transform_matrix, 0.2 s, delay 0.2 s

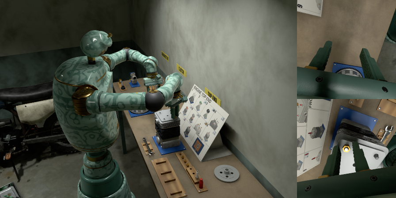R 480 -16 208, 0 0 -100, -68 -73 -1, 24. L 370 251 207, 7 -20 -98, -97 -26 -1, 56. Base. Camera 380 -1330 976, -3 89 -45, 100 0 -6
right matrix: 0.732 -0.682 0.004 0.480 -0.682 -0.732 0.003 -0.016 0.001 -0.005 -1.000 0.208; gripper: 0.024
left matrix: 0.253 -0.965 0.065 0.370 -0.945 -0.261 -0.196 0.251 0.206 -0.012 -0.978 0.207; gripper: 0.056
base: 0.000 0.000 0.000

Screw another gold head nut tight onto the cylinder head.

right matrix: 0.761 -0.649 0.004 0.481 -0.649 -0.761 0.003 -0.026 0.001 -0.005 -1.000 0.222
left matrix: 0.253 -0.965 0.066 0.370 -0.945 -0.261 -0.196 0.251 0.206 -0.013 -0.978 0.207
